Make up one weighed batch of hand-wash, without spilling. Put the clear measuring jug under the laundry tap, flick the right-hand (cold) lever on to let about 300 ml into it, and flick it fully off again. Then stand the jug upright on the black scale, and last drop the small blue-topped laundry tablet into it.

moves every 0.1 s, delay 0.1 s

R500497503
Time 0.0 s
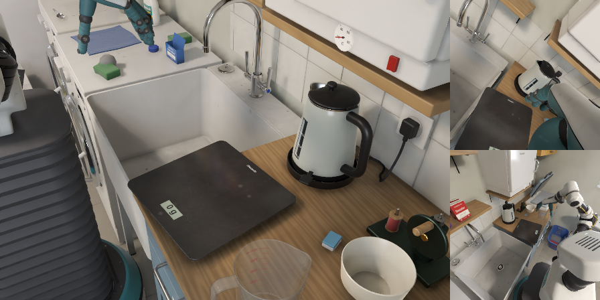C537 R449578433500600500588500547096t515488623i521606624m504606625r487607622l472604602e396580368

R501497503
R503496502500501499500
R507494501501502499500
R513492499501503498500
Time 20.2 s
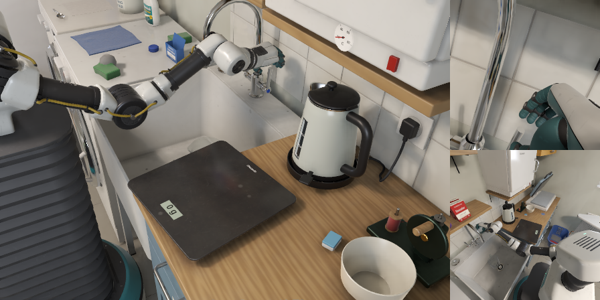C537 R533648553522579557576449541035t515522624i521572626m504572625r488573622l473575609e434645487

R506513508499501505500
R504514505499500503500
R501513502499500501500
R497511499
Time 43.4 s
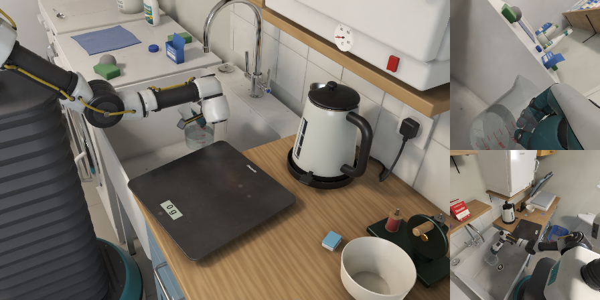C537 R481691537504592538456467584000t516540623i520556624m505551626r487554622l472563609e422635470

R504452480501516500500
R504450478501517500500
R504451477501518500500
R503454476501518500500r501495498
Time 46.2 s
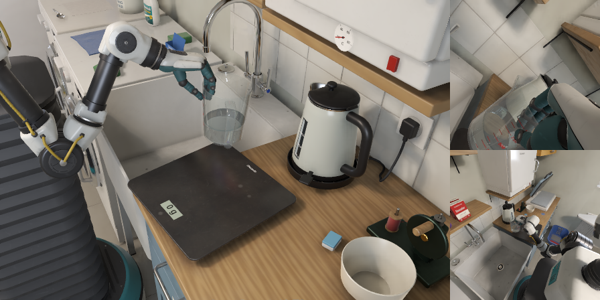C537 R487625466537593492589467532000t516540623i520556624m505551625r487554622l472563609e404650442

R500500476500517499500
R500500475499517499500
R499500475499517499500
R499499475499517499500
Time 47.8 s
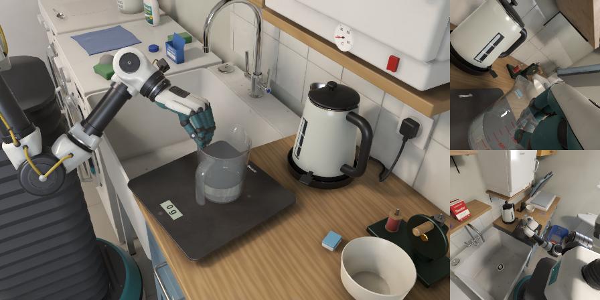C537 R488639439525593472592468477000t515540623i520556624m505551625r487554622l472563609e397650427

Rt500497500i500503500m500503500r500504500l500503500
R499499501t500496500i500505500m501505500r500504500l500506500
Rt499486500i500513500m501514499r500514500l500513500
Rt499484500i500513500m500511499r500511500l500508500
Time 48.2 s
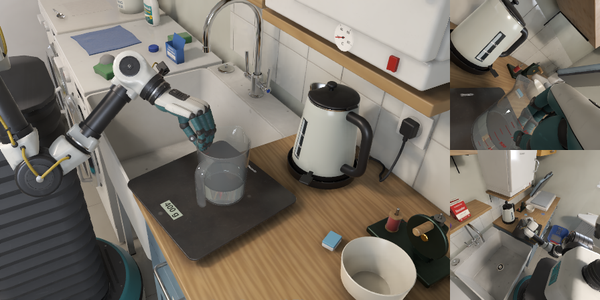C537 R488640439526592472592467477005t516537624i520559625m505554626r487556622l472565609e396650427

Rt499490501i501507501m499512500r500509500l500503500
Rr500505500
hold
Rt500501500
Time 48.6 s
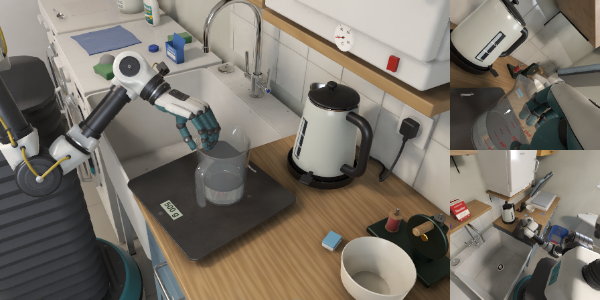C537 R488640439526592472592467477032t515523624i521570626m504569625r487569622l472573609e396650427

hold
hold
hold
hold
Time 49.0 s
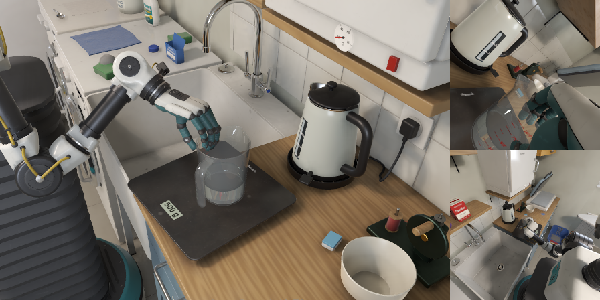C537 R488640439526592472592467477031t515524624i521569626m504570625r487570622l472572609e396650427

hold
R500499502
hold
hold
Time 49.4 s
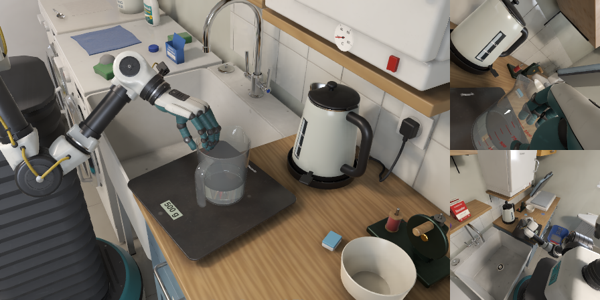C537 R488640439526592472592467477031t515524624i521569626m504570625r487570622l472572609e396650427

R499499501500501500500
hold
hold
R500485501
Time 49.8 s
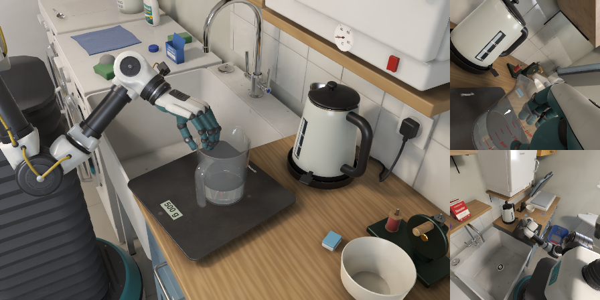C537 R488641439526592472591467476031t515524624i521569626m504570625r487570622l472572609e396651428

R500472501
R501462501500499500500
R503463499499498501500t500495500i500506500m500505500r500505500l500506500
R514469492497495501500t500487500i500514500m500513500r500512500l501511500
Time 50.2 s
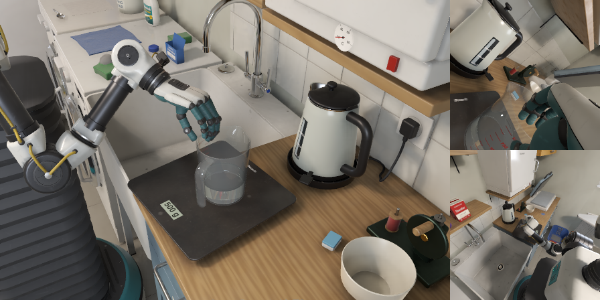C537 R488632439526592472592467477031t515524624i521569626m504570625r487570622l472572609e402649429

R527479484495491502500r500512500
R538489476494487502500l500506500
R544495472493484502500l500504500
R547498470493483503500
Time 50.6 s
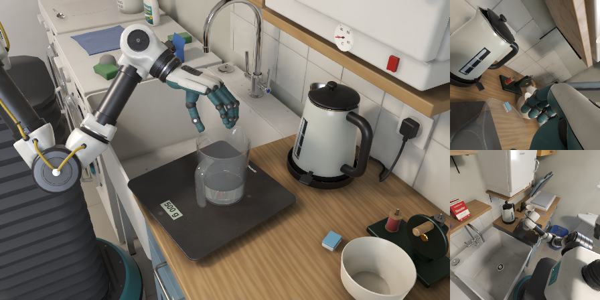C537 R498624433527591469594469489056t515512624i521583626m504582625r487583622l473583609e413638414

R547498471493483503500l500501500
R547498473493483502500
R545499475493483502500
R538499478494486501500
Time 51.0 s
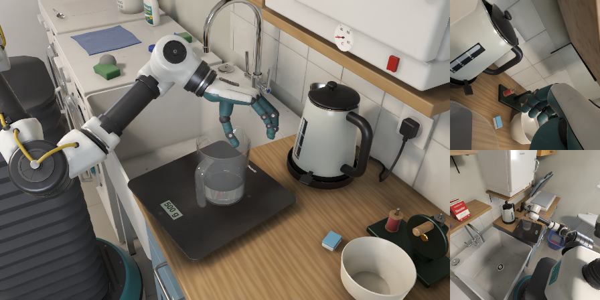C537 R517623420530589467595474514057t515511624i521583626m504583625r487583622l473586609e418620393

R530498483496489501500
R516499491498494500500
hold
hold
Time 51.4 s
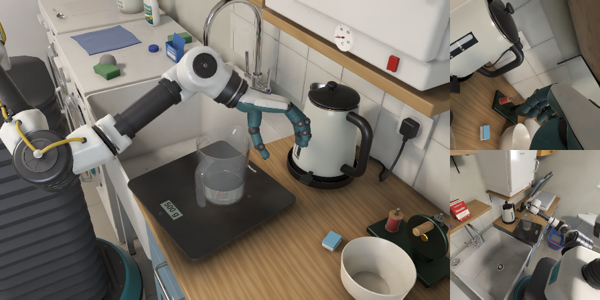C537 R529623413532588466593477530057t515511624i521583626m504583625r487583622l473586609e422615393

R499498501
hold
hold
R499498501e501501498
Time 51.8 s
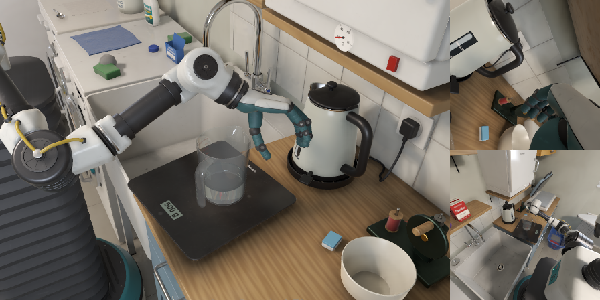C537 R529623413533588466593477530057t515511624i521583626m504583625r487583622l473586609e422615393

Re503504497
Re504506497
Re506507497
R500495501e507508497
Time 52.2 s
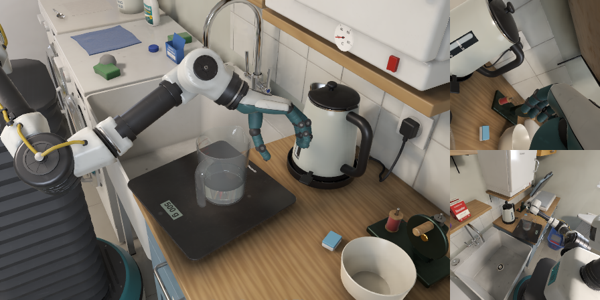C537 R529624413533588466593477530057t515511624i521583626m504583625r487583622l473586609e423617392

Re507510497
Re507510497
R499497501e506509497
R499498501e506508497
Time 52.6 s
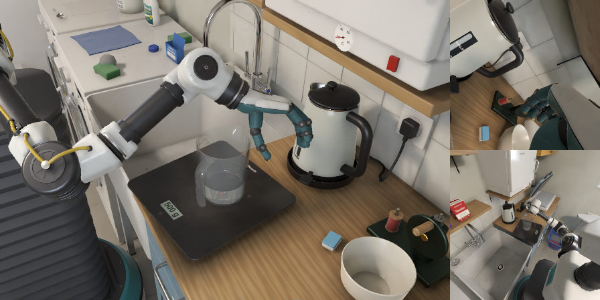C537 R529623413533588466593477530057t515511624i521583626m504583625r487583622l473586609e426621392

Re504507498
R499498501e503505498
Re502502499
hold
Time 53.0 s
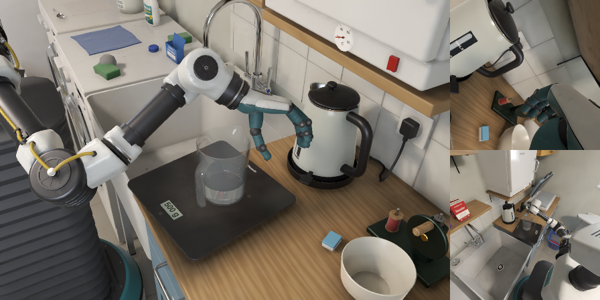C537 R529624413533588466593477530057t515511624i521583626m504583625r487583622l473586609e428625391

hold
hold
hold
hold
R508506494499496501500
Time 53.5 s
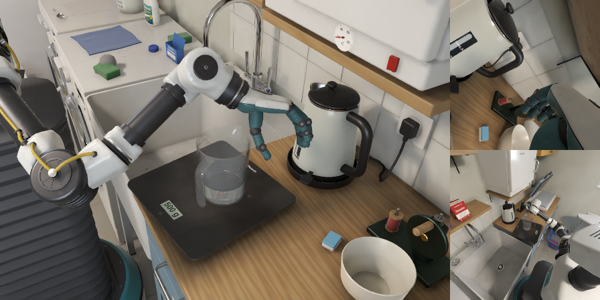C537 R529623413533588466593477530057t515511624i521583626m504583625r487583622l473586609e428625391

R517514487498492503500
R526522480497489504500
R532527477497487504500
R534529475496486504500
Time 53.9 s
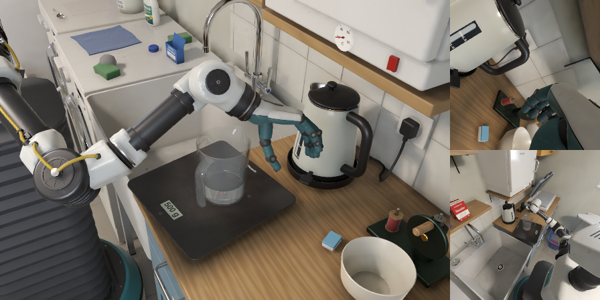C537 R535629408533588467590481539057t515511624i521583626m504583625r487583622l473586609e430625393

R534530476496485504500
R531533479494485503500
R526535484493485502500
R519537490492485500500
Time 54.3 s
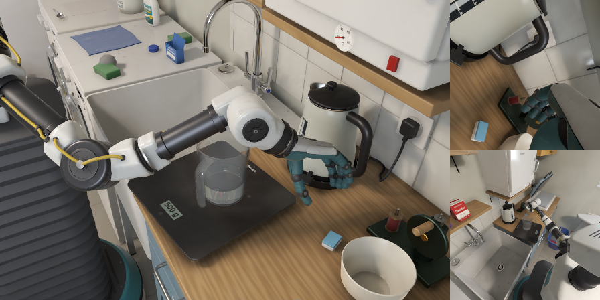C537 R549641398534589469582489556057t515511624i521583626m504583625r487583622l473586609e439625405

R513535495492487498500
R507530498492489497500
R503523500493492497500
R499512501
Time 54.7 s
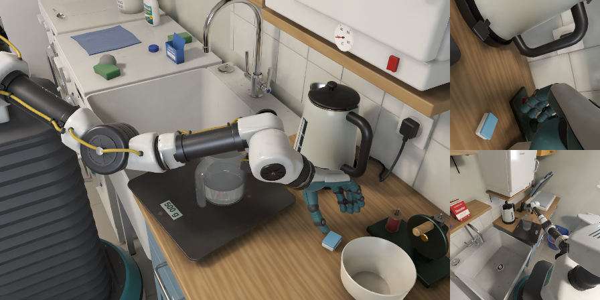C537 R556656395540585467570495571057t515511624i521583626m504583625r487583622l473586609e445623413

R498504501498498499500
hold
hold
hold
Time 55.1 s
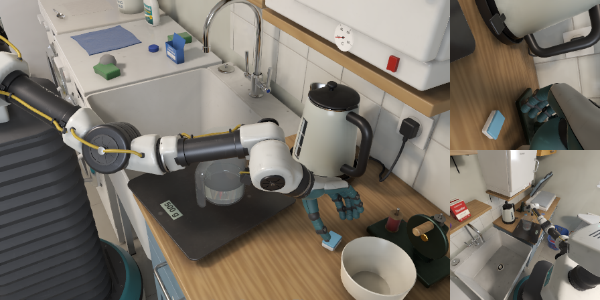C537 R557660395543583465567497574057t515511624i521583626m504583625r487583622l473586609e445623414

hold
R497497501
R496497501
R496497500
R496497500
hold
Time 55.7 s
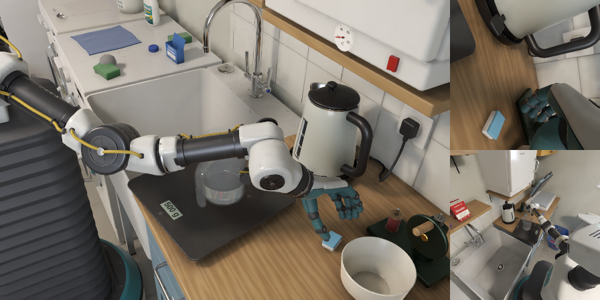C537 R557659395543583465567497574057t515511624i521583626m504583625r487583622l473586609e444624414

hold
hold
R498502501500497498500t500499500m500501500r500501500l500501500
R497507501499493496500
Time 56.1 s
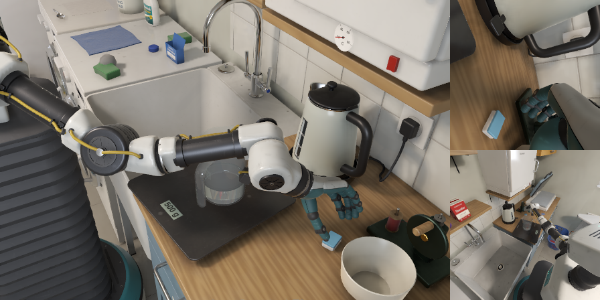C537 R556659395543583465567497574057t515511624i521583626m504583625r487583622l473586609e444624413

R497511501499490495500
R497512501499490495500
R497516501500492496500
R497520501500495497500
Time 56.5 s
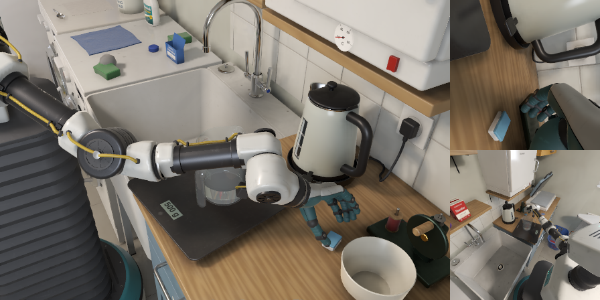C537 R557664395551580470558494581059t515510624i521583626m504584625r487584622l473587609e443624411

R498520502
R497517502
R497509501
Rt501500500
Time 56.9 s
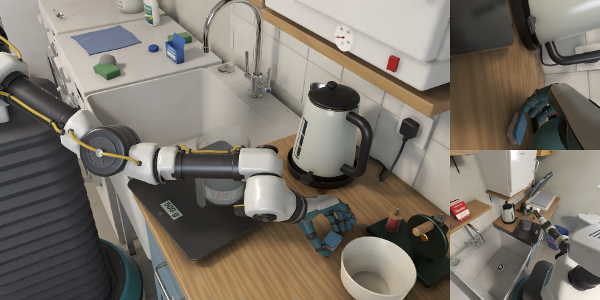C537 R557672396555579472554492584059t514510624i521583626m504584625r487584622l473587609e444624413

hold
Rt503506500i500494500m500494500r500494500l500495500
Rt503512500i500488500m500488500r500488500l500489500
Rm500488500r500488500l500490500
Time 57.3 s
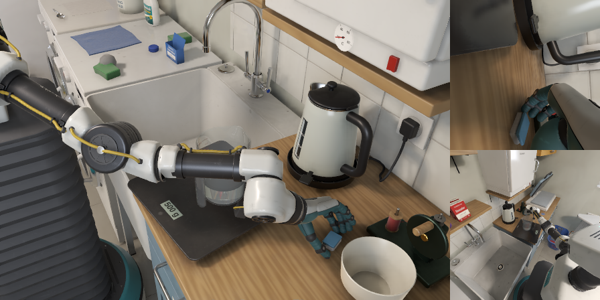C537 R557672395555579472554493584057t512510624i521583626m504583625r487583622l473585610e445623414

Rt502511500i500489500m500495500r500495500l500490500
Rt502503500m500495500r500495500l500497500
R496501501t502500500i501498499m500498499r500495500l500494500
Rt502505499i501496499m500497499
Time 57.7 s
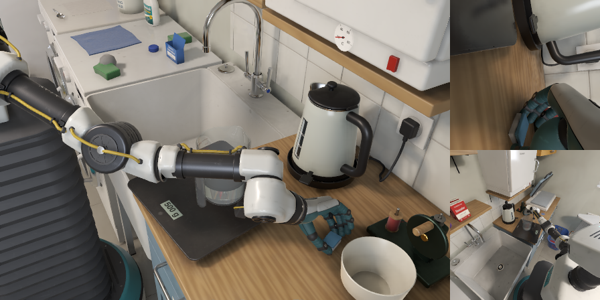C537 R557672396555579472554492584038t513520624i520574626m504573626r487572622l473573610e445623414

Rt502512498i501493498m500496499
Rt503513498m500496499
Rt502514498i500491499m500494499r500498500l500498500
Ri500491498m500493498
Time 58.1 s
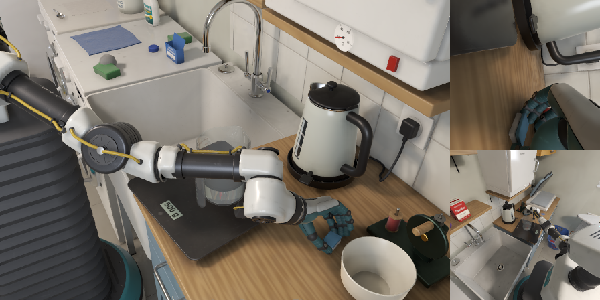C537 R557672396555579472554492584036t513521624i521573625m504572625r487567622l473569610e445623414

Ri500490498r500498500
hold
hold
R496488501
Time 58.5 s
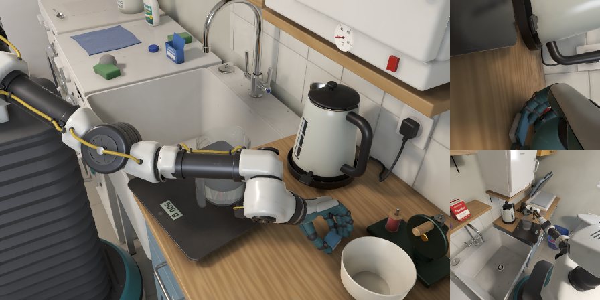C537 R557672396555579472554492584036t513521624i520572625m504572625r487565622l473567610e445623414

R497474502
R498460503501503500500t502512498i500493499m500494499
R499456506503506499500t501510498i500494499m500495499
R501455512506510499500
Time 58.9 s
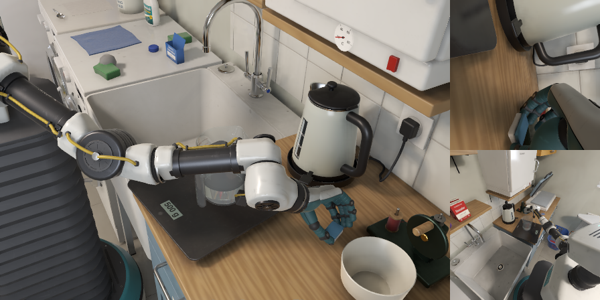C537 R557663396554579471556492582036t515521625i521572625m504571625r487565622l473567610e442625411

R504454517508514499500
R506454519509516499500
R507455520510517499500
R507456519510518499500
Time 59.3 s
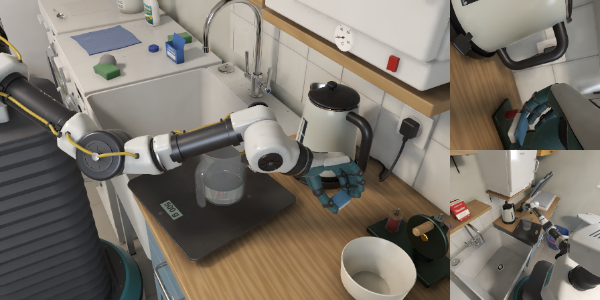C537 R559646402550582470570482569036t515520624i521572625m504571625r487565622l473567610e442625411

R506456518510518499500
R505457519510517499500
R503458519510517499500
R498462519510517499500
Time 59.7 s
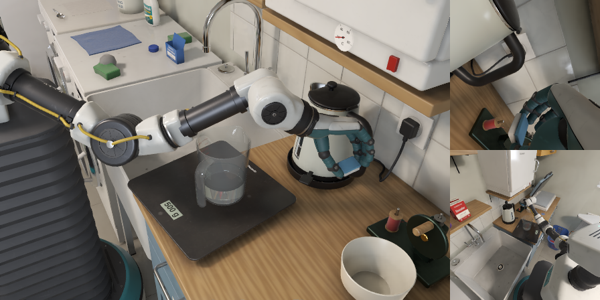C537 R562629409543585471584473547036t515520624i521572625m504571625r487565622l473567610e447622420

R491466518510517500500t499510498
R482473518510517500500
R474478517510516500500t500512498
R464487516511515501500t501514497i500493499
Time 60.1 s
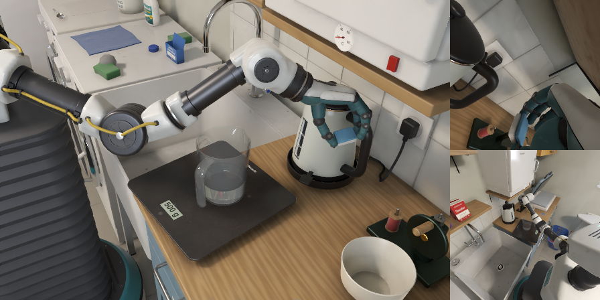C537 R557617418537590475593468519036t513520624i521572625m504571625r487565622l473567610e449623427

R456492515511514501500t501515497m501494498
R451499514511513501500
R448502513511511501500i500492499
R447505513511511502500
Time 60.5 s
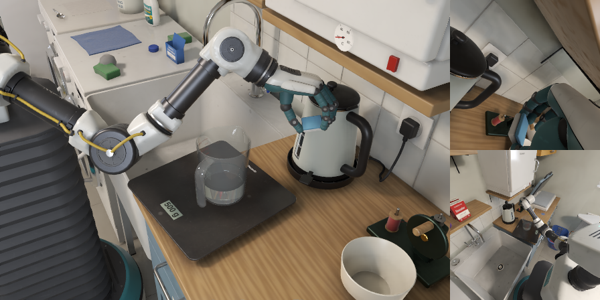C537 R541616423533593481594466499036t513521624i521572626m505571625r487565622l473567610e444630422

R448505513510511502500
R448505513510511502500
R448505513510510502500
R448507513510510503500
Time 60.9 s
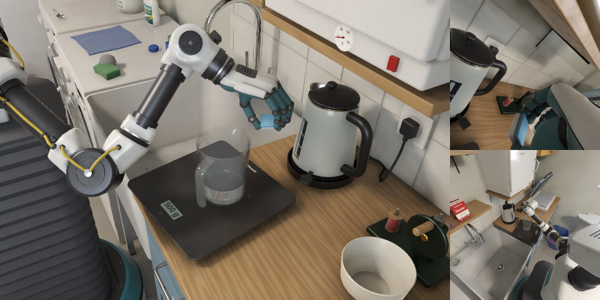C537 R521618428530595490593468480035t513521624i521571626m505571625r487565622l473567610e435636410

R452509512509509503500
R462514510507507502500
R474518508505505502500
R486523505
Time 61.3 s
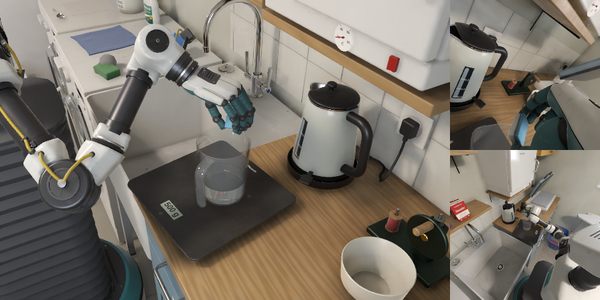C537 R504623432528596497590472466035t513521624i521571626m505571625r487565622l473567610e426635397

R493524504502501501500t502512498i499494499
R498524503t502510498i499495499m500495499
R499520502
R500513502
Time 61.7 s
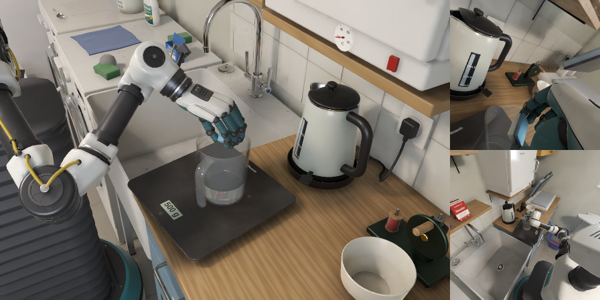C537 R501633433528596499590474464036t514520624i521572626m505571626r487565622l473567610e420633390

hold
hold
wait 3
R500499503
R501499504
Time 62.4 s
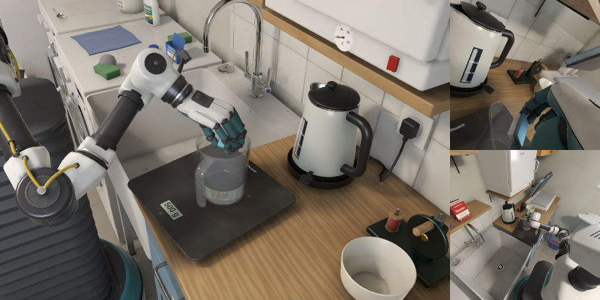C537 R502635433527596499590474464036t514520624i521572626m505571626r487565622l473567610e418634390

R502499504
hold
hold
hold
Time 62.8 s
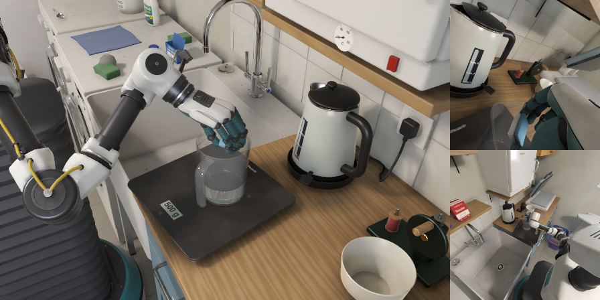C537 R502635433527596499590474464036t514520624i521572626m505571626r487565622l473567610e419638393

Rt500507499i500497499m500497499
Rt500502500i500499500m500499500
Rt500498500i500502500m500502500r500502500l500502500
Rt500496500i500504500m500504500r500504500l500504500
Rt500494500i500508500m500508500r500509500l500509500
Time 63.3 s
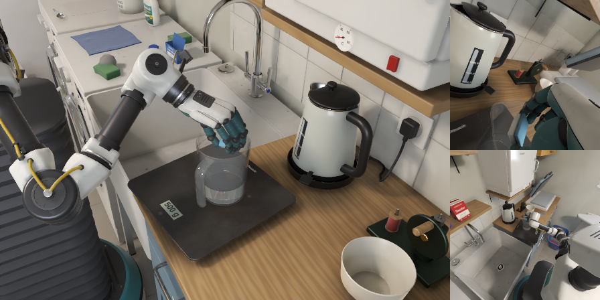C537 R502635433527596499590474464038t514519624i521573626m505572626r487565622l473568610e419638393

Rt501496500i500506500m500506500r500511500l500512500
Rt501499500i500502500r500509500
hold
R499495502m499500499
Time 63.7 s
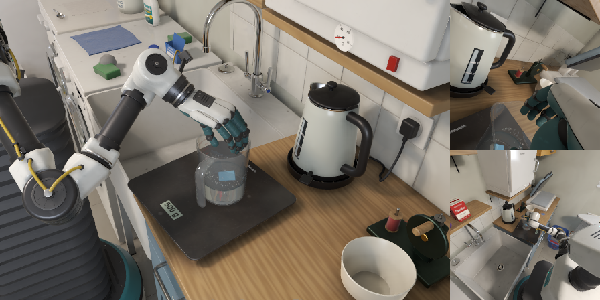C537 R502635433527596499590474464050t515514624i521579626m505579626r487577622l473580610e419638393

R499484502
R500472502
R500465502
R499462502499500498500
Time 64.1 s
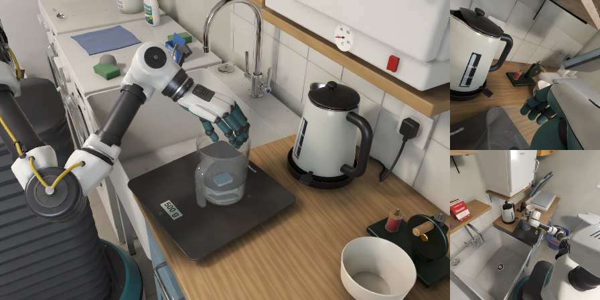C537 R502630433527596499590474464049t515515624i521579626m504579625r487578622l473581610e421636394

R498459502499500495500
R498456502499500493500
R498453502499500490500
R498454503499500489500
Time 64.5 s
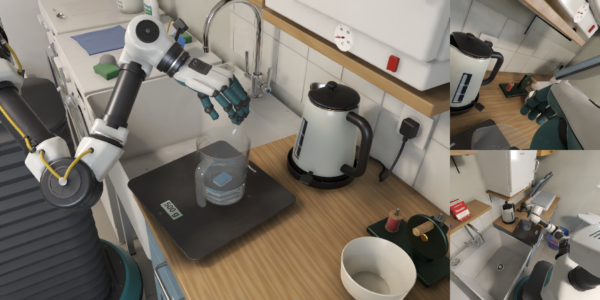C537 R502615433533595499588469464049t515515624i521579626m504579625r487578622l473581610e428633398

R498460503499500489500
R498470503499500492500
R499483502
hold
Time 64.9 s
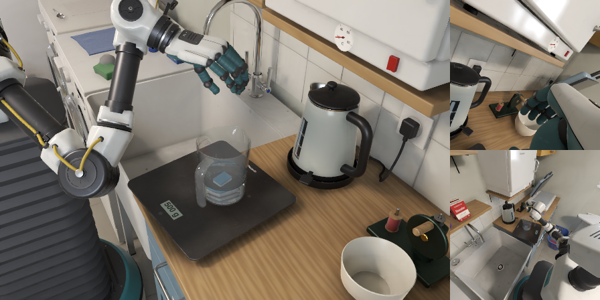C537 R502599434545589498583457465049t515515624i521579626m504579625r487578622l473581610e434633405

hold
hold
hold
hold
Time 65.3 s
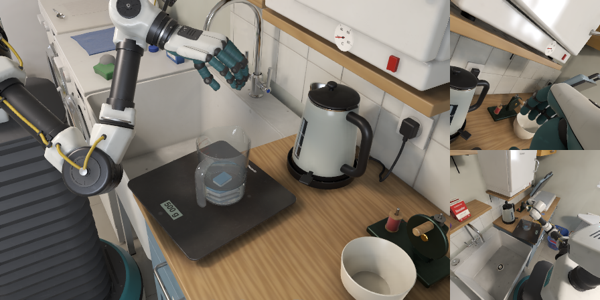C537 R502598433546589497583456465049t515515624i521579626m504579625r487578622l473581610e435633407

hold
hold
hold
hold
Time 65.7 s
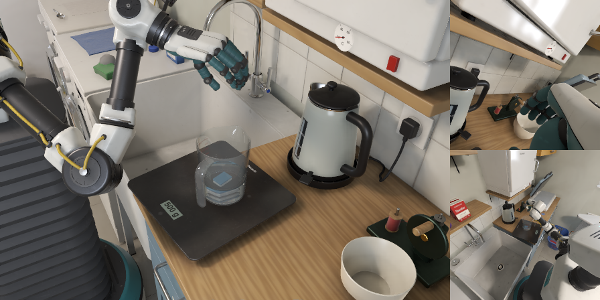C537 R502598433546589497583456465049t515515624i521579626m504579625r487578622l473581610e435633407

hold
hold
hold
hold
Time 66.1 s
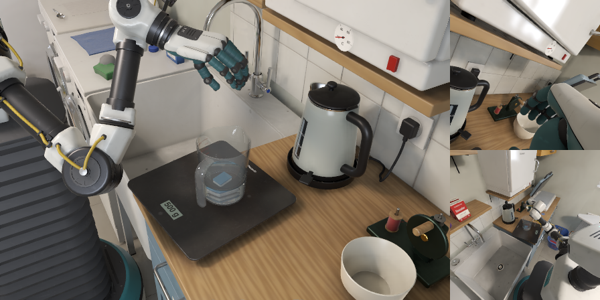C537 R502598433546589497583456465049t515515624i521579626m504579625r487578622l473581610e435633407

hold
hold
hold
hold
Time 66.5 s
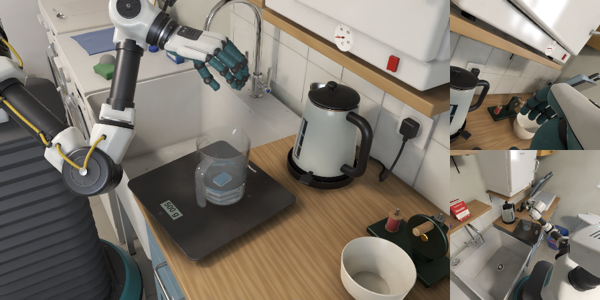C537 R502598433546589497583456465049t515515624i521579626m504579625r487578622l473581610e435633407

done
